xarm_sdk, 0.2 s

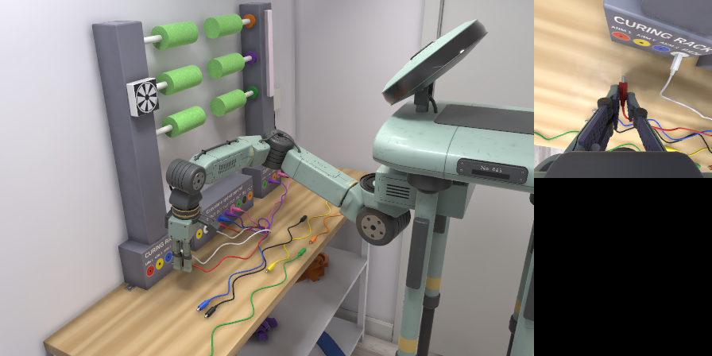R 629 330 91, 16 -1 -99, 25 -97 5, 11. Base. Camera -66 1091 753, 46 -79 -40, -87 -49 -3
arm.set_servo_cartesian([628.7, 330.0, 91.3, 176.9, -8.4, 15.3])
arm.set_gripper_position(80)
base.move(0.0, 0.0, 0.0)

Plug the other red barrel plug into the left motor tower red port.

arm.set_servo_cartesian([650.5, 350.7, 81.3, 177.1, -10.2, 6.2])
arm.set_gripper_position(3)
